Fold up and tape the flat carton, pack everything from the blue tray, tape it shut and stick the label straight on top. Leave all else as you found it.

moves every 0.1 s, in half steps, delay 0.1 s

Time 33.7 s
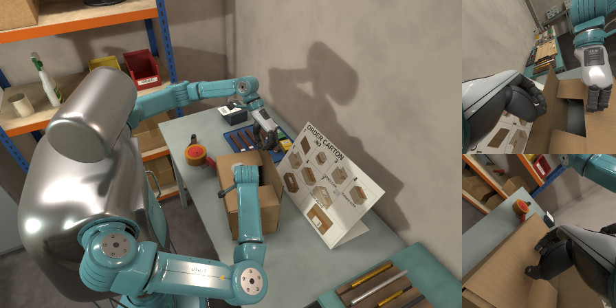C545 R504702414514598513479490597041t516519625i521575625m504575626e502673316 L524677438492597478423508563005t517459619i520443621m504435623e446652489

L514498527488448507500
L517496528487444505500
L516496526487444505500
L516496526486444508500
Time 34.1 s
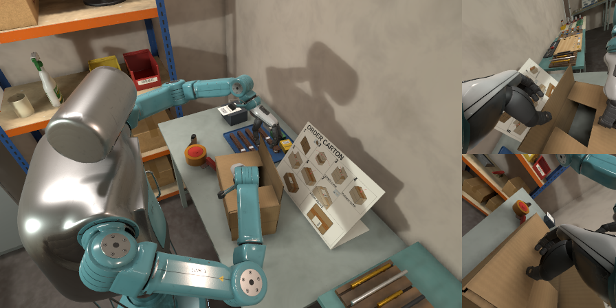C545 R504702414513598513479490597040t514519624i521575625m504575626e501673316 L527676443497595468406508532037t515479624i521427625m504427625e441653492

Rt504499501 L516496526486444508500
L516496526487444505500
Rt505499500 L512496521489452504500
L507496512493474503500
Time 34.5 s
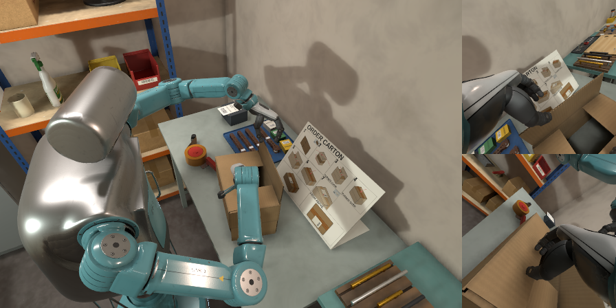C545 R504702414513598513479490597040t514520625i521575625m504575626e502673316 L530675448508591459400505492038t515480624i521427625m504427625e438652494

L503498503498492501500
hold
hold
Rt505499501
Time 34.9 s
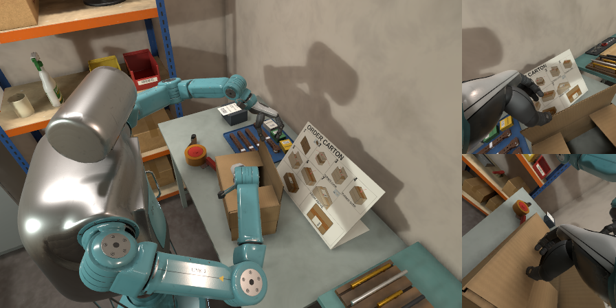C545 R504702414513598513479490597040t514519624i521575625m504575626e501673316 L531674449512590458402504480038t515480624i521427625m504427625e438652494

hold
Rt506499501
L503502501
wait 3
R486512497 L485500495e488492509
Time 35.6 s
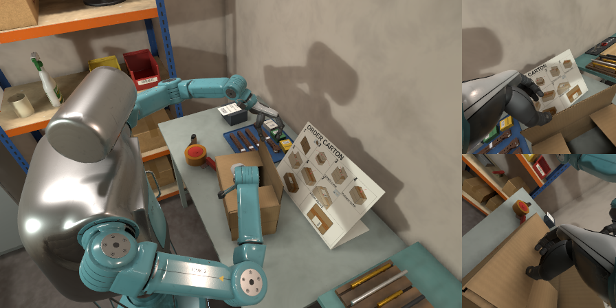C545 R504702414513598513479490597040t515519624i521575625m504575626e502673316 L532675449512590458402504480038t515480624i521427625m504427625e438652494

R478512493 L472504494
R481512494 L477526496500498500500
L491550499
L500556500
